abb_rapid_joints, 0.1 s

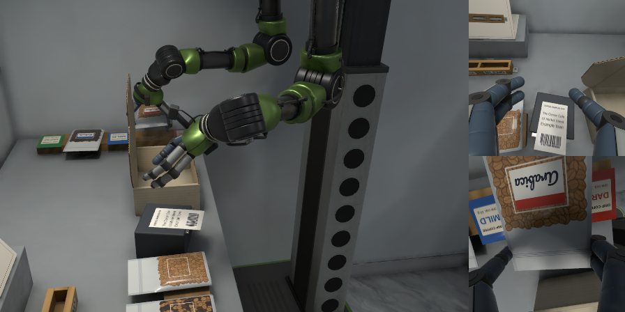R joints -15 -14 108 -27 -61 -155, 426 -201 901, -3 -21 -98, -99 15 0, 88, tips 0 -55 145, 12 50 146, -12 51 146. L joints 44 -16 117 62 -106 32, 436 316 1019, 75 -13 -64, -17 -98 0, 65, tips 0 41 145, 12 -41 147, -12 -41 147. Torso joints 765. Base. Camera 465 1151 1463, -20 -87 -45, -98 21 3
T_ROB_R: MoveAbsJ [-15.0,-13.9,107.7,-27.2,-61.5,-154.7], vmax, fine, tool0;
T_ROB_R: g_MoveTo 88.1;
T_ROB_R: Set_thumb [0.0,-54.7,145.0];
T_ROB_R: Set_index [11.5,50.0,146.1];
T_ROB_R: Set_middle [-11.5,51.0,145.6];
T_ROB_L: MoveAbsJ [44.3,-15.8,116.6,62.0,-105.5,32.1], vmax, fine, tool0;
T_ROB_L: g_MoveTo 64.8;
T_ROB_L: Set_thumb [0.0,41.3,145.2];
T_ROB_L: Set_index [11.5,-40.6,146.7];
T_ROB_L: Set_middle [-11.5,-40.6,146.7];
Set_torso [765.4];
Set_base [0.0,0.0,0.0];

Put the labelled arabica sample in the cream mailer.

T_ROB_R: MoveAbsJ [-14.6,-14.1,110.2,-26.5,-63.5,-156.4], vmax, fine, tool0;
T_ROB_R: g_MoveTo 73.2;
T_ROB_R: Set_thumb [0.0,-25.7,142.9];
T_ROB_R: Set_index [11.5,31.5,146.3];
T_ROB_R: Set_middle [-11.5,31.0,146.5];
T_ROB_L: g_MoveTo 65.2;
T_ROB_L: Set_thumb [0.0,42.3,145.8];
T_ROB_L: Set_index [11.5,-40.9,146.8];
T_ROB_L: Set_middle [-11.5,-40.9,146.8];
Set_base [0.2,-0.1,0.0];
